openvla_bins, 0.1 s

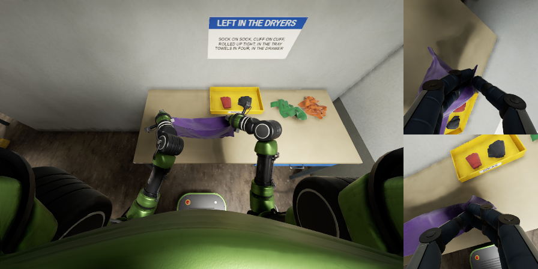R 153 -73 723, -3 -17 98, 95 29 8, 0, tips 0 -5 146, 12 5 147, -12 5 147. L -182 -73 723, -22 -20 96, -26 -93 -25, 0, tips 0 10 147, 12 -4 147, -12 -7 148. Base. Head 0 63. Camera 1814, 0 -45 -89

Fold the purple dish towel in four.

128 128 128 128 128 128 0 128 128 128 128 128 128 128 128 128 128 128 128 128 128 128 0 128 128 128 128 128 128 128 128 128 128 128 128 128 128
